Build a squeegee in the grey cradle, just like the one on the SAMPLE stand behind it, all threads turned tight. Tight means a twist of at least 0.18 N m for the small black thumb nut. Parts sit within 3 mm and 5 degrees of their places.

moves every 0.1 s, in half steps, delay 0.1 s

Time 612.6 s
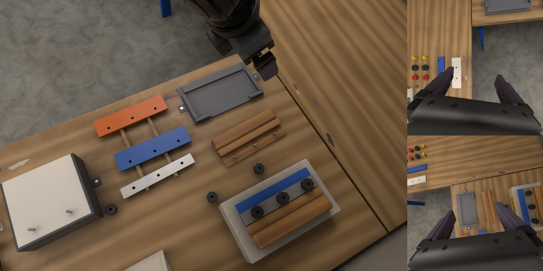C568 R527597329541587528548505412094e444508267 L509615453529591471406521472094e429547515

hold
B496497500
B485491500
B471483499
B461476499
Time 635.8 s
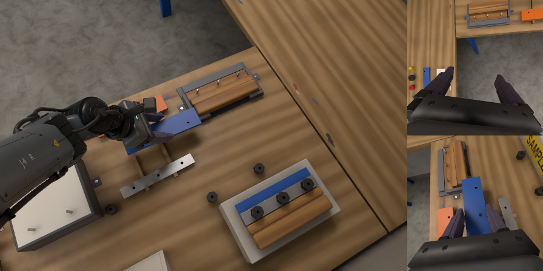C568 R486656321556578528545500411050e454545249 L494615427529591471406521472094e414547490

R563500579
R562498578
R562498576500498500500
R562498576
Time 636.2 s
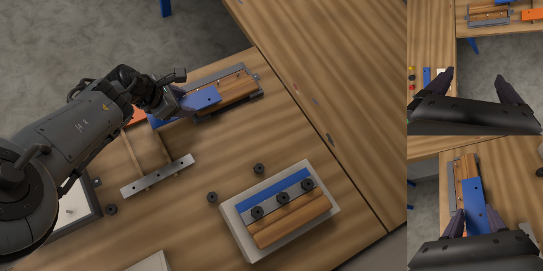C568 R500656338556578528545500411050e462552256 L494615427529591471406521472094e414547490

R562498578e548526551
R562498578e550522556
R561498575
R549504563500498500500
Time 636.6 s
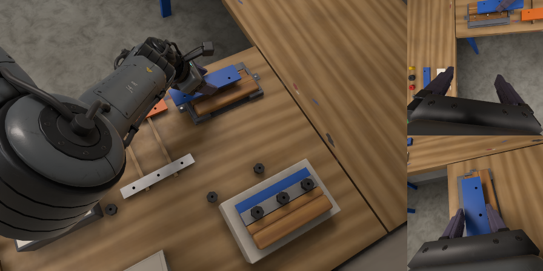C568 R516656357556578529546500411050e473558268 L494615427529591471406521472094e414547490

R535512547
R520516523
R507518508
R500512500
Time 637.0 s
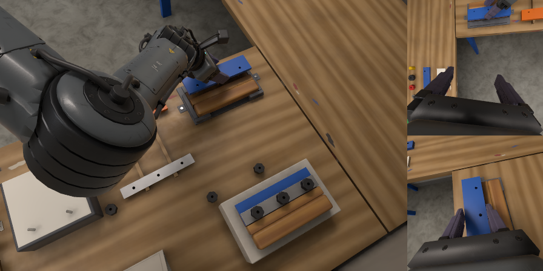C568 R519659361555578529546500411050e476562274 L494615427529591471406521472094e414547490

hold
hold
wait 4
R500502500
R502506501
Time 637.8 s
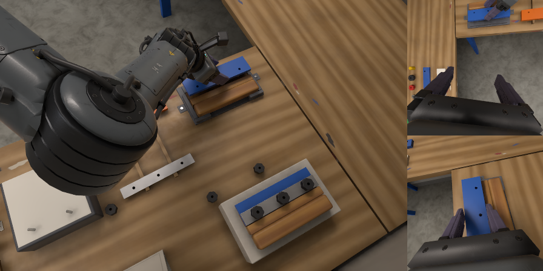C568 R519660361556578529546500411050e476562275 L494615427529591471406521472094e414547490

R502508501
R500510500
R500510500
R500510500
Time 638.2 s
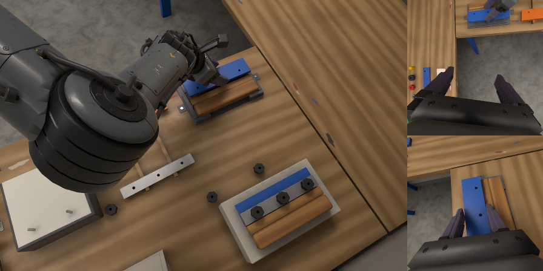C568 R519662361555578529546500411050e476563275 L494615427529591471406521472094e414547490

R500510500
R500510500
R499508502
R500508500
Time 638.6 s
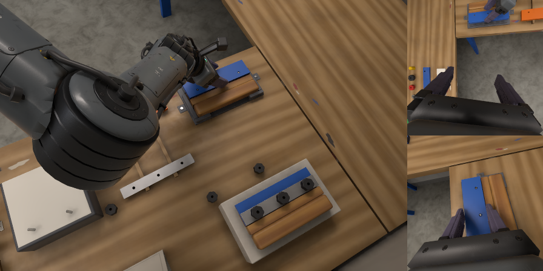C568 R519664361556578529546499411050e476564276 L494615427529591471406521472094e414547490

R500508500
R500500500
hold
hold
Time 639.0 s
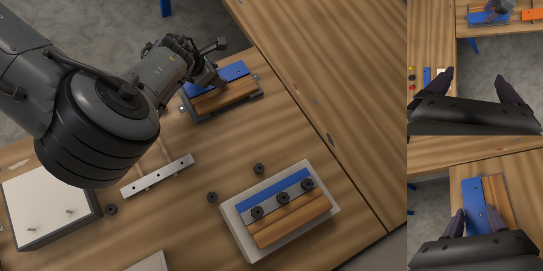C568 R519664361556578529547500411050e476564276 L494615427529591471406521472094e414547490

hold
hold
hold
R500500500500500500510
R500500500500500500509
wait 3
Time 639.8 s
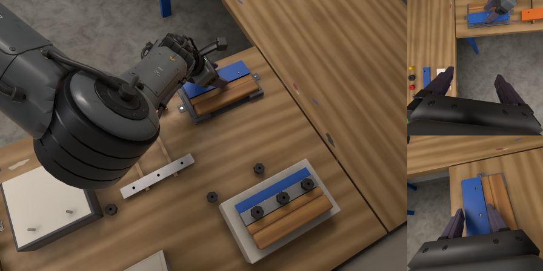C568 R519664361556578529546500411059e476564276 L494615427529591471406521472094e414547490

hold
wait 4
R496482494
R489464481500500500497
R477470453
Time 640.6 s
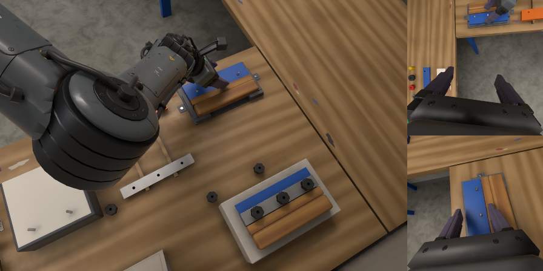C568 R518660360556578529546500411059e475562273 L494615427529591471406521472094e414547490

R463486427500500500496
R453496416503498499500
R454498414503498499497
R455500412
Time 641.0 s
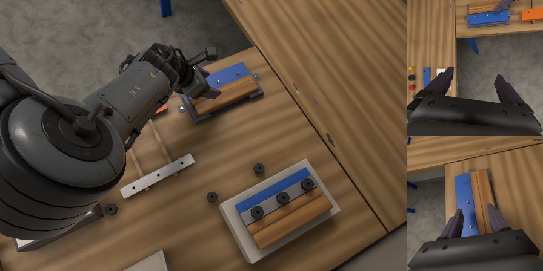C568 R510658345556578530547500412054e466555260 L494615427529591471406521472094e414547490

R453500411
R453500411
R453500411501498498496
R454500414
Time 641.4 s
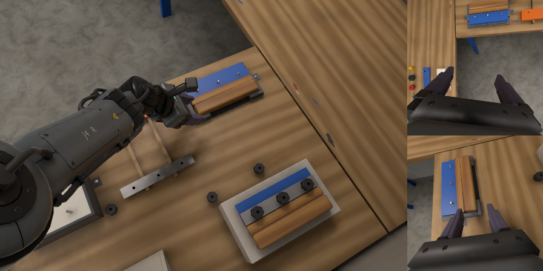C568 R500658325556577530547500412050e456546250 L494615427529591471406521472094e414547490

R452500413
R453500411
R455500412501498498497
R455502415
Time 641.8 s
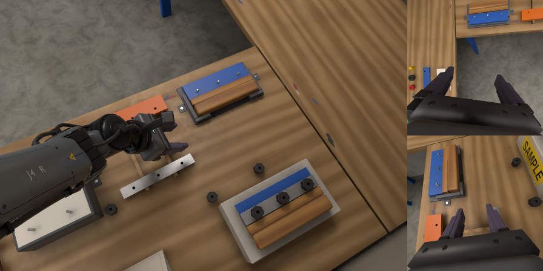C568 R489658306556577531548500412047e449538245 L494615427529591471406521472094e414547490

R458504423
R470512444
R481520466
R491522487
